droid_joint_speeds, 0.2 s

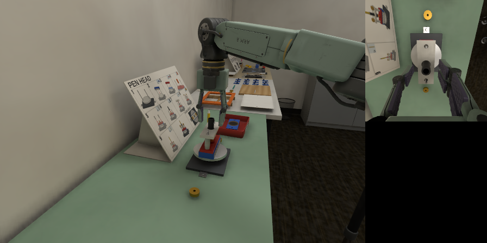R joints -44 109 78 94 71 100 51, 730 -53 956, 0 0 -100, -97 25 0, 54. Torso joints 590. Camera 761 541 1186, 9 -92 -38, -100 -9 -2

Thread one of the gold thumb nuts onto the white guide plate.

[-0.01, 0.18, -0.18, -0.31, -0.15, 0.25, 0.20, 0.65, -0.001]
